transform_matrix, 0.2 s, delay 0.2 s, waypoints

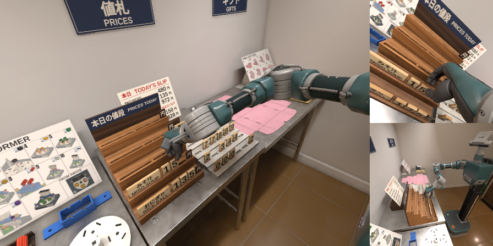R 548 70 99, 12 4 -99, 99 3 12, 13, tips 14 33 124, 23 62 125, 7 61 125, -10 39 63, -22 39 57. Base. Camera 152 292 519, 68 -49 -54, -63 -77 -9
matrix: -0.034 0.993 0.116 0.548 0.999 0.029 0.039 0.070 0.036 0.117 -0.992 0.099; gripper: 0.013; thumb: 0.014 0.033 0.124; index: 0.023 0.062 0.125; middle: 0.007 0.061 0.125; ring: -0.010 0.039 0.063; little: -0.022 0.039 0.057
base: 0.000 0.000 0.000

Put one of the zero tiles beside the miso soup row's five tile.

matrix: -0.034 0.993 0.112 0.496 0.999 0.030 0.036 -0.025 0.033 0.113 -0.993 0.081; gripper: 0.022; thumb: 0.015 0.028 0.124; index: 0.023 0.066 0.125; middle: 0.007 0.065 0.125; ring: -0.010 0.040 0.065; little: -0.021 0.039 0.059
base: 0.000 0.000 -0.001
